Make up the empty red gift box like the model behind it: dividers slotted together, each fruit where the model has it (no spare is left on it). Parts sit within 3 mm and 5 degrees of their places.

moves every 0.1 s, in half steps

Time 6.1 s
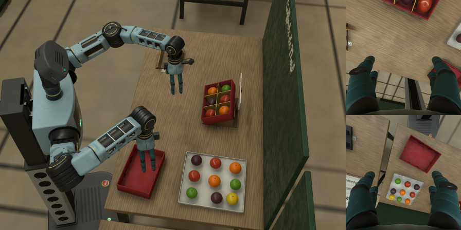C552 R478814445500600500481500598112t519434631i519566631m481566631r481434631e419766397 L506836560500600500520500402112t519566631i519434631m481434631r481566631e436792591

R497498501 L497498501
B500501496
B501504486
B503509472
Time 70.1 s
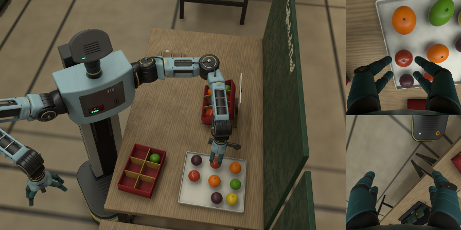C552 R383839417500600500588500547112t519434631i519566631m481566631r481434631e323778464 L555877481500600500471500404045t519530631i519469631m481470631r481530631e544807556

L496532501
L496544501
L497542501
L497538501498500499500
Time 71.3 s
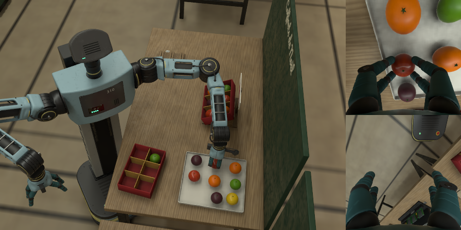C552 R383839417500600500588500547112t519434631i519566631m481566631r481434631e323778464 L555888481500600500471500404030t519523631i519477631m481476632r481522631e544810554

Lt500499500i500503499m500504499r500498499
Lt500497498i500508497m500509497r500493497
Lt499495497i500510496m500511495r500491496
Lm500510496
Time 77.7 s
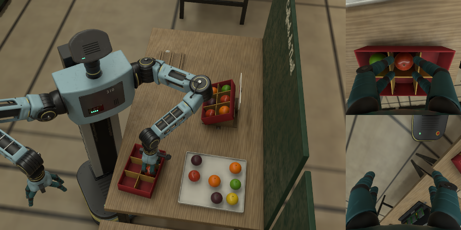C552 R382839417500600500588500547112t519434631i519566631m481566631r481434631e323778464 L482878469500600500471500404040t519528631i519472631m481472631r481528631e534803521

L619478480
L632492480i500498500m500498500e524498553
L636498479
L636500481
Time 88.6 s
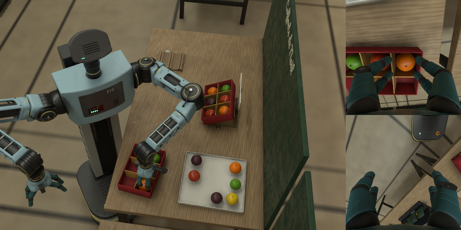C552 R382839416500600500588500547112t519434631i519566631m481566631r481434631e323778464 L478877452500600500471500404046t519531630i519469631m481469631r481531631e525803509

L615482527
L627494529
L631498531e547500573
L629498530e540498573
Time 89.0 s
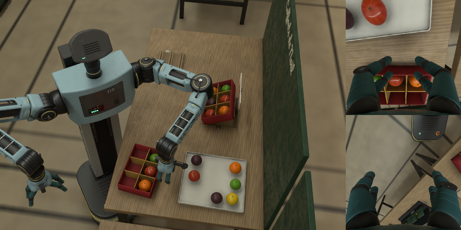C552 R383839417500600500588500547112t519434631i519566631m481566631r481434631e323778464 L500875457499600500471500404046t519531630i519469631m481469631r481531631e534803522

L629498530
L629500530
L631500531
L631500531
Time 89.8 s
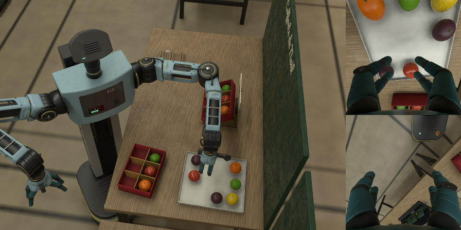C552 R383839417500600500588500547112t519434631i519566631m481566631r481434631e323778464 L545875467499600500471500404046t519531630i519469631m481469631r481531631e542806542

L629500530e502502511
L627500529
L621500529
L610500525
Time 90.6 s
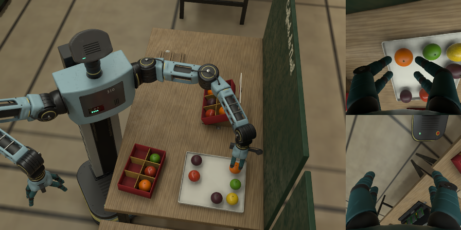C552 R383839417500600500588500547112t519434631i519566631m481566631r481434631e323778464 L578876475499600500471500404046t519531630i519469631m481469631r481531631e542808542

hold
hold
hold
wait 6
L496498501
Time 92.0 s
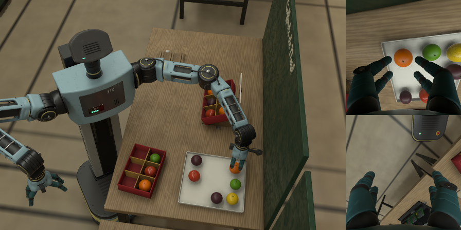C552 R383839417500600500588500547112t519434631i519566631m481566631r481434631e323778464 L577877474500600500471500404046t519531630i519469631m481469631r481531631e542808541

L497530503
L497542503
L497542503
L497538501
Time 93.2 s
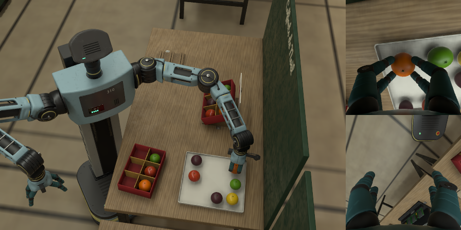C552 R383839417500600500588500547112t519434631i519566631m481566631r481434631e323778464 L577887474500600500471500404032t519523631i519475631m481477631r481523631e542812540

Lt499500500i500502499m500502499r500499499
Lt500497499i500508498m500507498r500494498
Lt500494498i500512496m500511496r500490496
Lt500493498
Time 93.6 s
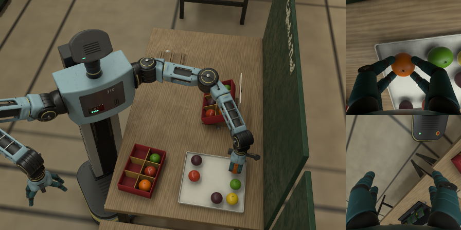C552 R383839417500600500588500547112t519434631i519566631m481566631r481434631e323778464 L577887474500600500471500404030t519523631i519477631m481478631r481522631e542812540

Lt500494498i500510497
Lt500497498i500506498m500506498r500494498
hold
Lt500497499
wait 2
L499496502
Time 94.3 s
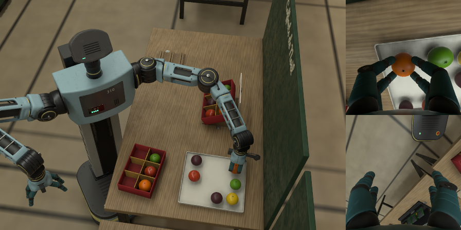C552 R383839417500600500588500547112t519434631i519566631m481566631r481434631e323778464 L577887474500600500471500404031t519523630i519477630m481478631r481523631e542812540

L499494502
L499488502
L497478503
L497458503
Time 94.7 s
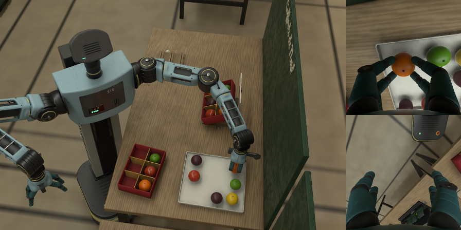C552 R383839417500600500588500547112t519434631i519566631m481566631r481434631e323778464 L577885474500600500471500404031t519523630i519477630m481478631r481523631e542812540

L492440504
L473428505
L445428511t500495499i500508498m500507498r500492498
L414448517t500494499i500509498m500509498r500491498e505474546
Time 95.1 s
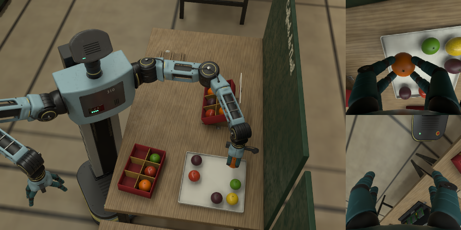C552 R383839417500600500588500547112t519434631i519566631m481566631r481434631e323778464 L571873475500600500471500404030t519523630i519477630m481478631r481523631e543808545

L389470521i500510497m500509497r500490497e505482548
L373490524e503488547
L366496526
L366500526
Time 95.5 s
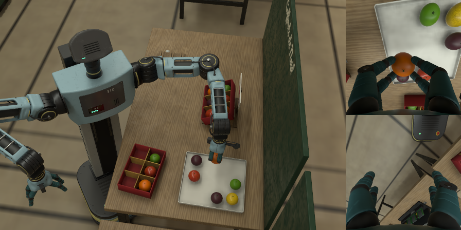C552 R383839417500600500588500547112t519434631i519566631m481566631r481434631e323778464 L553871478501600500471500404030t519523630i519477630m481479630r481522630e544805554

L364500525
L366500526
L366498526
L366498526
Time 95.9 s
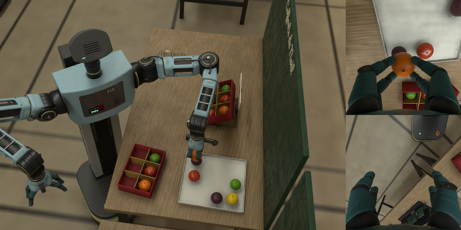C552 R383839417500600500588500547112t519434631i519566631m481566631r481434631e323778464 L528871482501600500471500404030t519523630i519477630m481479630r481522630e544805557

L366500526
L366500526
L366500526e495482454
L364500525
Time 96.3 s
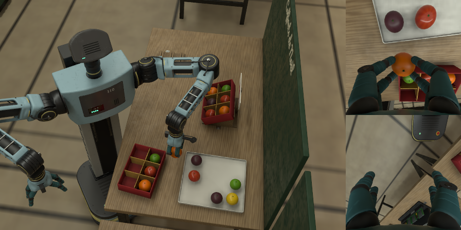C552 R383839417500600500588500547112t519434631i519566631m481566631r481434631e323778464 L505871486501600500471500404030t519523630i519477630m481479630r481522630e543804552

L366500526
L366500526
L368500526
L373500524
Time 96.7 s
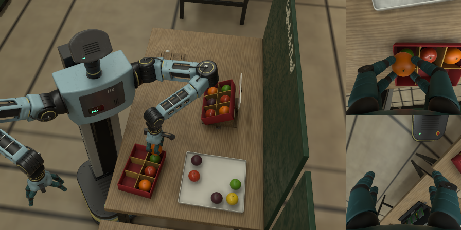C552 R383839417500600500588500547112t519434631i519566631m481566631r481434631e323778464 L482871490501600500471500404030t519523630i519477630m481479630r481522630e541800538

L384500523
L407502519
L433502515
L463504508
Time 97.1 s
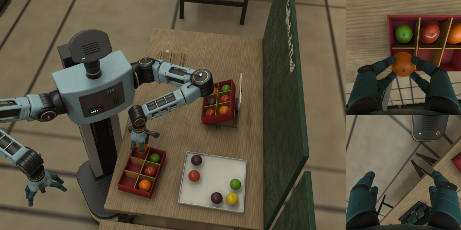C552 R382839416500600500588500547112t519434631i519566631m481566631r481434631e323778464 L468871492501600500471500404030t519523630i519477630m481479630r481522630e535799524

L485506506
hold
hold
hold
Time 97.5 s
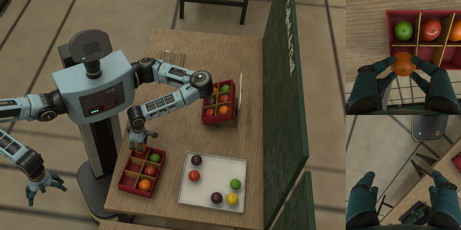C552 R383839417500600500588500547112t519434631i519566631m481566631r481434631e323778464 L466872492500600500471500404030t519523630i519477630m481479630r481522630e534799522

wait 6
L501500504
hold
hold
L501500503
hold
hold
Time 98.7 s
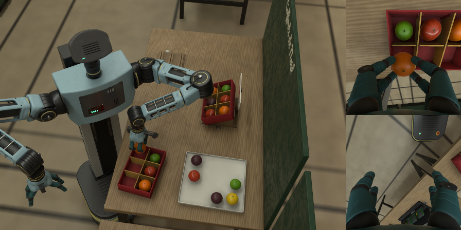C552 R382839417500600500588500547112t519434631i519566631m481566631r481434631e323778464 L466872493500600500471500404030t519523630i519477630m481479630r481522630e534799522

L499520502
L499540502t499494498m501508498r501491498e496512488
L499554502
L499554502
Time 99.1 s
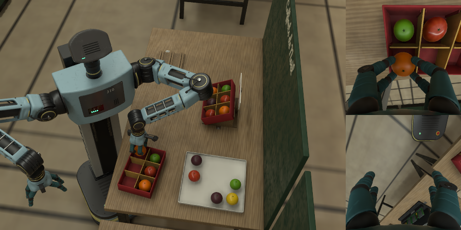C552 R382839417500600500588500547112t519434631i519566631m481566631r481434631e323778464 L466877492500600501471501404030t519522630i519477630m481479630r481522630e534801521

L499548502
L501538503
L501522503
Lt500495498i500507498m500506498r500494498
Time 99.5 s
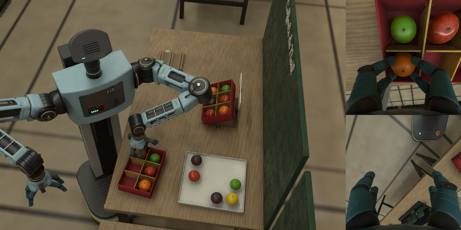C552 R382839417500600500588500547112t519434631i519566631m481566631r481434631e323778464 L466885492500600501471500404030t518522630i519477630m481478631r481522631e533805519

Lt500498500i500502500m500502500r500498500
Lt500501500i500499500m500499500r500501500
Lt500502500i500498500m500498500r500502500
L501500503
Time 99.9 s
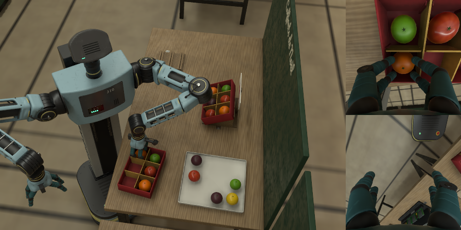C552 R382839417500600500588500547112t519434631i519566631m481566631r481434631e323778464 L466885492500600500471500404032t519524630i519476631m481477631r481523631e533805519

Lt500501500i500499500m500498500r500502500
Lr500502500
hold
Lm500499500
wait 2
L499492502
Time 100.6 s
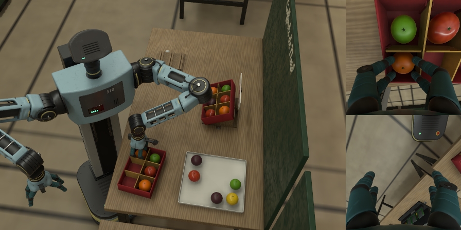C552 R382839417500600500588500547112t519434631i519566631m481566631r481434631e323778464 L466885492500600500471500404033t519524630i519475630m481476631r481525631e533805519

L501482503
L506464502m500499500
L517450500t500504500i500496500m500496500r500504500
L548452495m500496500
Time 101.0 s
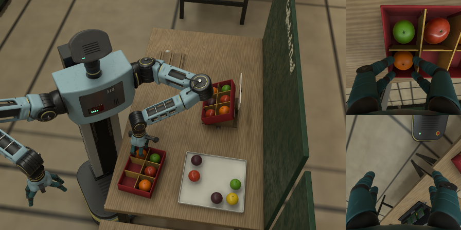C552 R382839417500600500588500547112t519434631i519566631m481566631r481434631e323778464 L467879492500600500471500404037t519526630i519474631m481473631r481527631e534803521

L583464493t500504500
L609480491t500502500m500498500
L622492491t500501501
L625498488t500501501i500499501e527508598
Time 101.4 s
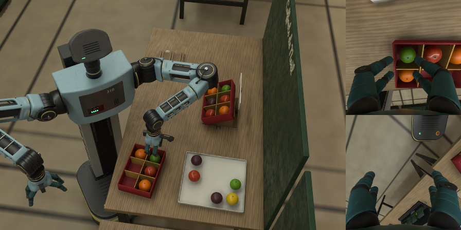C552 R383839417500600500588500547112t519434631i519566631m481566631r481434631e323778464 L486875490499600500471500404042t519529631i519471631m481471631r481529631e541802538

L625500488e517508586
L625500486
L627500489
L627500489
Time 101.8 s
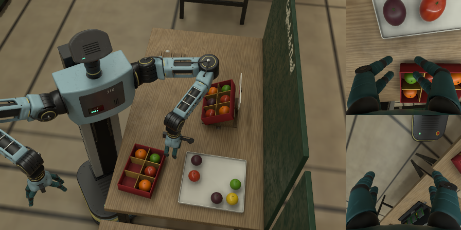C552 R383839417500600500588500547112t519434631i519566631m481566631r481434631e323778464 L507875488499600500471500404043t519530631i519470631m481471631r481529631e543804552

L627500489
L618500488
L607502490
L581504492
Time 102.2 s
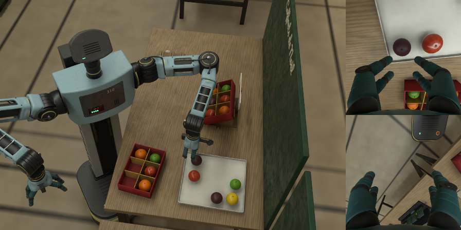C552 R383839417500600500588500547112t519434631i519566631m481566631r481434631e323778464 L527875486499600500471500404043t519530631i519470631m481471631r481529631e544807559

L554508496
L528510497
L511508499
L502504501
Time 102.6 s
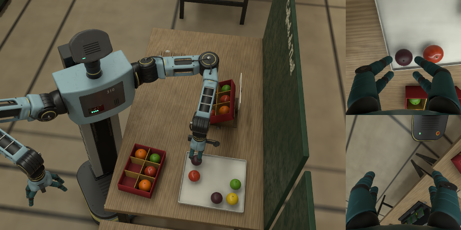C552 R383839417500600500588500547112t519434631i519566631m481566631r481434631e323778464 L532877485499600500471500404043t519530631i519470631m481471631r481529631e544807560

L499502502
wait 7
L497498501
hold
hold
hold
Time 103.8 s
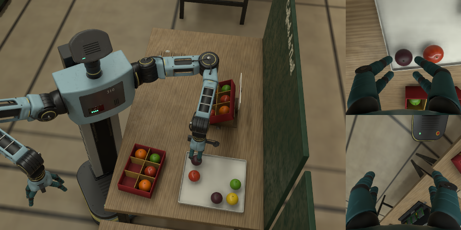C552 R383839417500600500588500547112t519434631i519566631m481566631r481434631e323778464 L532877485500600500471500404043t519530631i519470631m481471631r481529631e544807559

L500514500
L500530500e501496492
L500542500e501502485
L499542502
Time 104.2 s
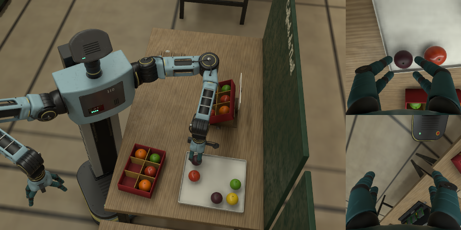C552 R383839417500600500588500547112t519434631i519566631m481566631r481434631e323778464 L532881485500600500471500404043t519530631i519470631m481471631r481529631e544807558

L499538502
L499530502498500499500
L499518502
hold
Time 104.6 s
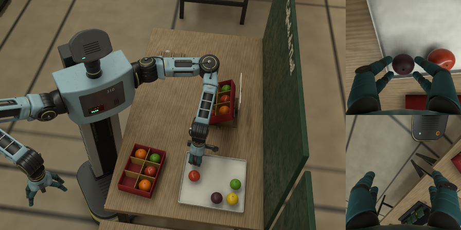C552 R383839417500600500588500547112t519434631i519566631m481566631r481434631e323778464 L532887485500600500471500404043t519530631i519470631m481471631r481529631e544809557

L499502502
Lt500494500i500507500m500505501r500495501
Lt500488500i500513500m500511501r500489501
Lt500488500i500513500m500512500r500488500
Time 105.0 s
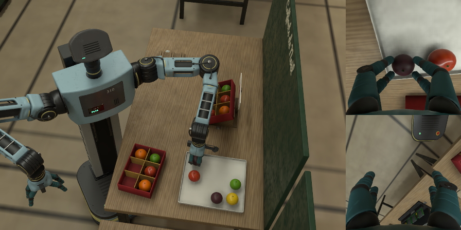C552 R383839417500600500588500547112t519434631i519566631m481566631r481434631e323778464 L532887485500600500471500404038t519527631i519473632m481473631r481527631e544809557

Lt500491500i500505500
Lt500498499i500506498m500504498r500495498
Lt500496497i500511495m500509496r500491496
Lt500496497i500512495
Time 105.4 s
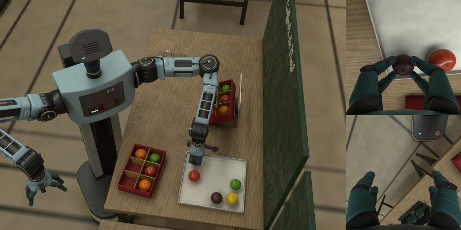C552 R383839417500600500588500547112t519434631i519566631m481566631r481434631e323778464 L532887485500600500471500404027t519521632i519478632m481478632r481522632e544809557

Lt500495498i500510496m500508497
Lt500496499i500507498m500505499r500493498
Li500506498m500504499
hold
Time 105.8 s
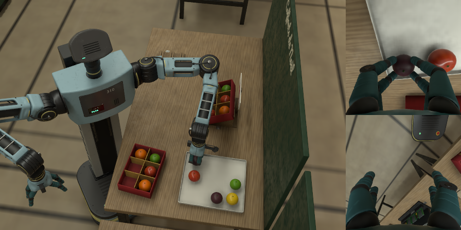C552 R383839417500600500588500547112t519434631i519566631m481566631r481434631e323778464 L532888485500600500471500404026t519521630i519479631m481479631r481522631e544809557

hold
L499496502
L499494502
L499486502
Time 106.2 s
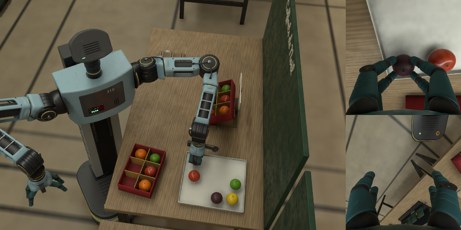C552 R383839417500600500588500547112t519434631i519566631m481566631r481434631e323778464 L532887485500600500471500404026t519521630i519479631m481479631r481522631e544809557

L497478501
L497460501
L496444501
L481430500
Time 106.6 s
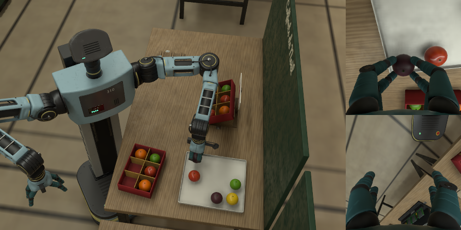C552 R383839417500600500588500547112t519434631i519566631m481566631r481434631e323778464 L532880485500600500471500404026t519521630i519479631m481479631r481522631e544808559

L457426496i500509498m500506498
L425444491t500495499m500507498r500491498
L396468487i500511497m500508498r500490497e496476450
L380488486e494474437
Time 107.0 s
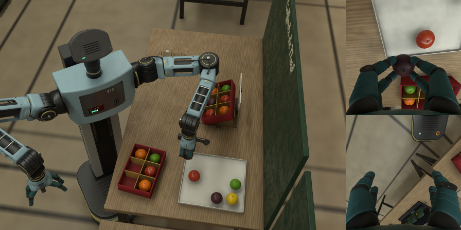C552 R383839417500600500588500547112t519434631i519566631m481566631r481434631e323778464 L519871483501600500471500404025t519521631i519479631m481479631r481521631e544805556

L374496484
L372500485
L372500485
L372500485
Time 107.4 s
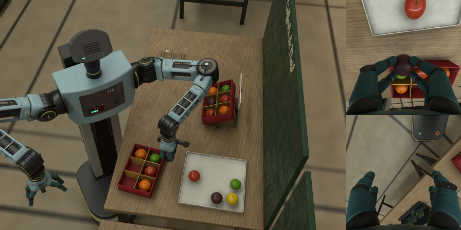C552 R383839417500600500588500547112t519434631i519566631m481566631r481434631e323778464 L497871480501600500471500404025t519521631i519479631m481479631r481521631e542801542

L372500485
L372500485e454482395
L374500486
L380500486
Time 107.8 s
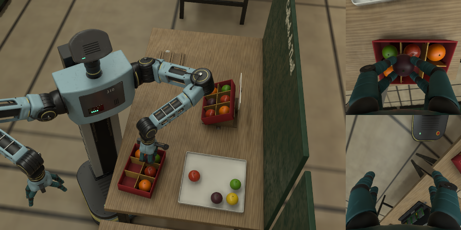C552 R383839417500600500588500547112t519434631i519566631m481566631r481434631e323778464 L478871477501600500471501404025t519521631i519479631m481479631r481521631e535798524

L390500487
L416502492
L442504495
L469506498
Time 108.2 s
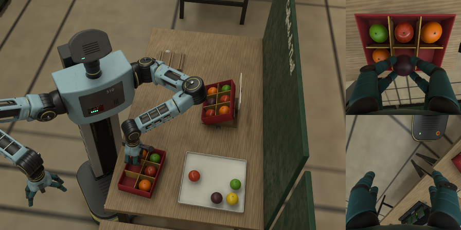C552 R382839416500600500588500547112t519434631i519566631m481566631r481434631e323778464 L462871475501600500471501404025t519521631i519479631m481479631r481521631e526797512

L487508502i500509497m500506498r500492498
Lt500497499i500507498m500504499r500494498
hold
Lm500505499
hold
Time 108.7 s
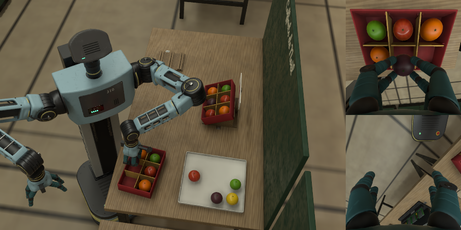C552 R383839417500600500588500547112t519434631i519566631m481566631r481434631e323778464 L460872474500600500471500404026t519521631i519479631m481479631r481522631e525798510

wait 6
L503500503
hold
hold
hold
L501520503
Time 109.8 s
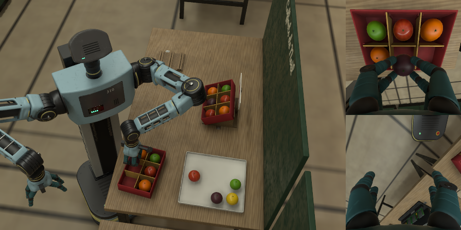C552 R382839417500600500588500547112t519434631i519566631m481566631r481434631e323778464 L461872474500600500471500404026t519521631i519479631m481479631r481522631e525798510

L501540503
L501556503
L501556503t500496499i501508497m501506498r501493498
L501548503t500495499i501509497m501507498r501491498
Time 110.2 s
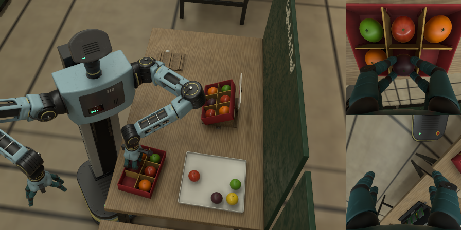C552 R382839416500600500588500547112t519434631i519566631m481566631r481434631e323778464 L461879474500600500471500404026t519521631i519479631m481479631r481522631e525802509

L501538503500500500500t500494498i501510496m501508497r501490497
L501524503
Lt500496499i500508498m500506498r500493498
Lt500499500i500503500m500502500r500498500
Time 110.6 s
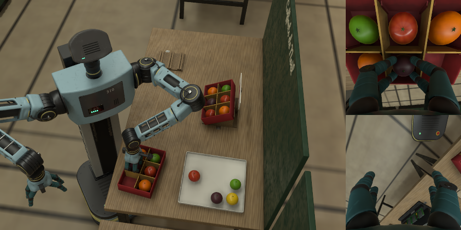C552 R382839417500600500588500547112t519434631i519566631m481566631r481434631e323778464 L461886474500600501471501404025t519520630i519479630m481480630r481521631e524805508

Lt500502500i500499500m500499500r500501500
Lt500503500i500498500m500498500r500502500
Lt500502500m500498500
Li500498500
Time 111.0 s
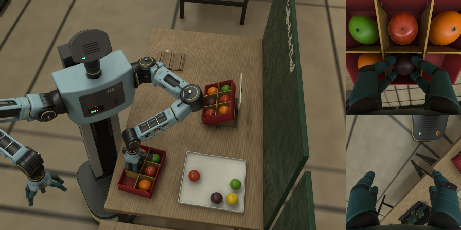C552 R382839417500600500588500547112t519434631i519566631m481566631r481434631e323778464 L461886474500600501471501404030t519523631i519478631m481478631r481523631e524805508

Lm500498500r500501500
Lt500501500
Li500499500
hold
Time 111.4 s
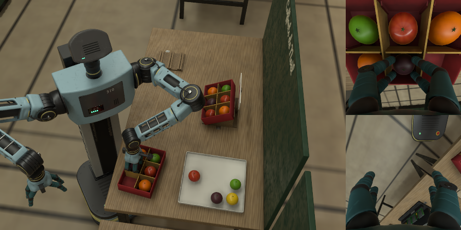C552 R382839417500600500588500547112t519434631i519566631m481566631r481434631e323778464 L461886474500600500471500404032t519524631i519476631m481476631r481524631e524805508

hold
L499492504
L501482503
L506462502
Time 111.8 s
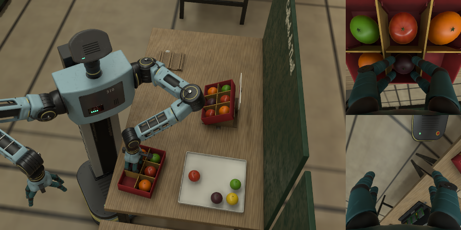C552 R382839416500600500588500547112t519434631i519566631m481566631r481434631e323778464 L461885474500600500471500404032t519524631i519476631m481476631r481524631e524804508

L517448500t500506500i500494500m500493500r500507500
L546448495e526470536
L582458490
L609476485i500497500
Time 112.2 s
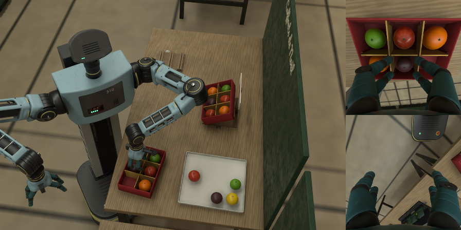C552 R382839416500600500588500547112t519434631i519566631m481566631r481434631e323778464 L465877474500600500471500404042t519529631i519471631m481471631r481529631e529800514

L624490484r500501500
L629498483
L629498483
L629498481
